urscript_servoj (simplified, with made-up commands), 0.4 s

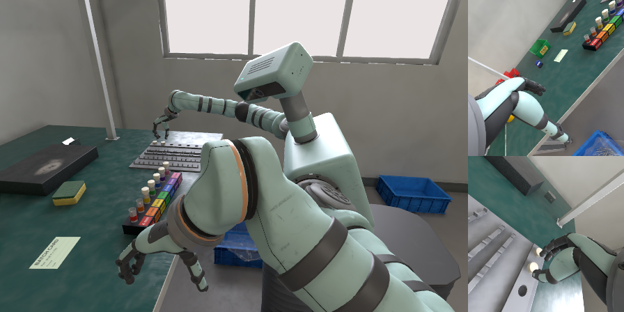R joints 92 70 -49 70 91 -80 50, 758 -362 54, 0 0 -100, 100 -8 0, 27, tips 13 20 105, 20 59 105, 6 59 105. L joints -44 74 108 128 140 -103 53, 355 434 194, 0 0 -100, -100 0 0, 81, tips 13 10 103, 18 -89 104, 3 -90 105. Torso joints 47. Base. Camera 224 648 494, 17 -88 -44, -98 -19 1
right: servoj([1.6134, 1.2149, -0.8504, 1.2274, 1.5809, -1.3992, 0.8766])
right: rq_move(171)
right: set_thumb([0.013, 0.020, 0.105])
right: set_index([0.020, 0.059, 0.105])
right: set_middle([0.006, 0.059, 0.105])
left: servoj([-0.7711, 1.2880, 1.8855, 2.2365, 2.4364, -1.8019, 0.9261])
left: rq_move(0)
left: set_thumb([0.013, 0.010, 0.103])
left: set_index([0.018, -0.089, 0.104])
left: set_middle([0.003, -0.090, 0.105])
set_torso([0.047])
set_base([0.000, 0.000, 0.0000])

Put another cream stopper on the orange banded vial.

right: servoj([1.5810, 1.2112, -0.8567, 1.2446, 1.5510, -1.3695, 0.8845])
right: rq_move(170)
right: set_thumb([0.013, 0.019, 0.105])
set_base([0.000, 0.000, -0.0003])
